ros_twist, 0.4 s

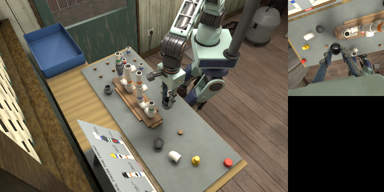R 283 470 223, -1 0 -100, 59 -81 -1, 34. Base. Camera 362 1001 926, 3 -61 -79, -100 -3 -1

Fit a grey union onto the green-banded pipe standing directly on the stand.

twist: {linear: {x: 0.153, y: -0.058, z: 0.032}, angular: {x: 0.00, y: 0.00, z: 0.00}}
gripper: {position: 0.025}
cmd_vel: {linear: {x: 0.000, y: 0.000}, angular: {z: 0.000}}
